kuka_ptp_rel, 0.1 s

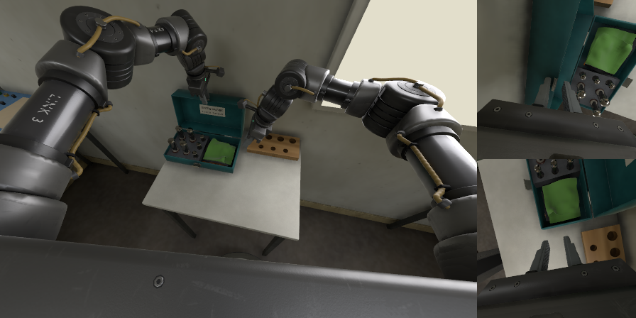R joints 84 11 -89 81 -67 -1 76, 568 12 181, 5 38 -92, 99 -13 0, 28. L joints 100 8 -123 46 -60 21 38, 744 201 233, 25 -3 -97, -96 12 -25, 23. Torso joints 828. Base. Head 5 55. Camera 122 6 693, 57 5 -82, 9 -100 0

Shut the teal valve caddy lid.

R: PTP_REL {A1 -0.01, A2 -0.01, A3 -0.01, A4 -0.07, A5 0.01, A6 0.03, A7 -0.05}
L: PTP_REL {A1 -0.16, A2 -0.06, A3 -0.08, A4 -0.26, A5 0.09, A6 0.06, A7 -0.12}
